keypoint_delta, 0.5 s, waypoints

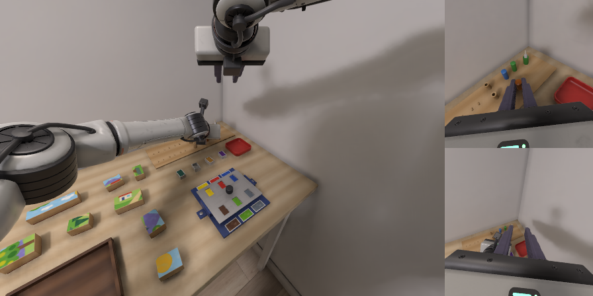R 12 119 466, -3 58 82, 100 1 4, 33. L -68 392 585, 2 64 77, 100 0 -3, 16. Base. Head -12 38. Camera 1271, 0 62 79, 100 0 0

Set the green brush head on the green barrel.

R496524517499499500499499501 L467461474494501498526501499 B500500500
